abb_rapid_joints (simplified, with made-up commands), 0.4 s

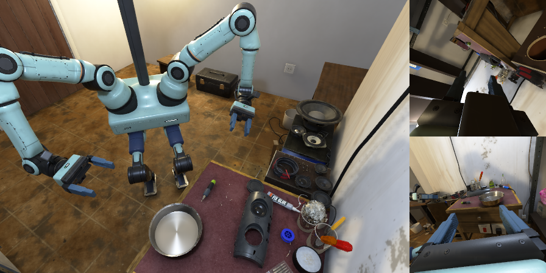R joints 34 30 5 116 81 76 15, 364 -173 99, 49 87 -7, 87 -49 -5, 94. L joints 60 20 -1 134 88 80 22, 258 337 87, 85 -46 -24, 38 86 -33, 53. Torso joints 14. Camera 823 35 624, -71 20 -67, 27 96 -1
T_ROB_R: MoveAbsJ [34.1,30.3,4.9,116.2,81.0,75.6,15.1], v10, fine, tool0;
T_ROB_R: g_MoveTo 94.0;
T_ROB_L: MoveAbsJ [60.4,20.5,-1.3,133.6,88.0,80.0,21.9], v10, fine, tool0;
T_ROB_L: g_MoveTo 52.9;
Set_torso [14.4];

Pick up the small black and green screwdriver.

T_ROB_L: MoveAbsJ [38.4,2.8,9.6,130.1,79.1,36.6,45.4], v300, fine, tool0;
T_ROB_L: g_MoveTo 50.5;
